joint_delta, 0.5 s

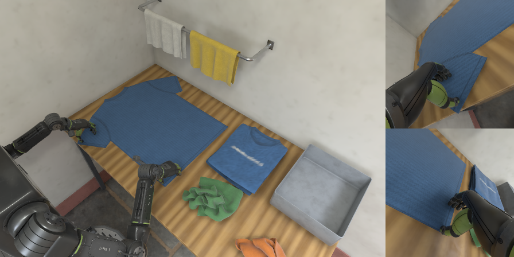R joints 27 27 -34 101 16 -76 36, 530 -174 821, 3 1 -100, 100 0 3, 60, tips 15 9 124, 21 84 126, 4 85 125, -12 85 122, -27 87 109. L joints -6 34 2 119 27 -74 16, 415 323 816, 0 -1 -100, -100 -2 0, 60, tips 15 -9 124, 21 -84 125, 4 -84 125, -12 -85 122, -28 -87 109. Torso joints 433. Base. Camera 137 -687 1924, 48 43 -76, 67 -74 0

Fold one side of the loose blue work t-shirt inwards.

R493499498490495515500500t500500500i500500500m500500500r500500500 L500499498494500505498501t500500500i500500500m500500500r500500500l500500500 B500500500
